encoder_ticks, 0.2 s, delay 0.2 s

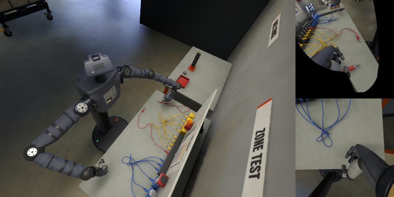R joints 58 93 -83 109 105 -55 47, 355 -373 142, -38 67 -64, 68 -27 -68, 13, tips 17 27 106, 17 67 108, 6 43 74, -10 40 66, -21 39 60. L joints 35 53 -29 53 96 -106 -85, 417 461 80, -40 -7 -91, -17 99 0, 14, tips 17 -27 107, 17 -67 108, 6 -44 74, -10 -40 66, -21 -39 59. Torso joints 813. Base. Camera 623 -424 1311, -23 53 -82, 84 54 11
2704,3101,1103,3292,3248,1428,2581,13,17,27,106,17,67,108,6,43,74,-10,40,66,-21,39,60,2445,2656,1723,2650,3139,842,1084,14,17,-27,107,17,-67,108,6,-44,74,-10,-40,66,-21,-39,59,813,0,0,2048

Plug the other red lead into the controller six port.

2704,3102,1102,3292,3249,1428,2581,14,17,27,106,17,67,108,6,43,74,-10,40,66,-21,39,60,2509,2594,1687,2483,3074,853,975,14,17,-26,106,17,-67,108,6,-44,74,-10,-40,66,-21,-39,59,813,0,0,2048
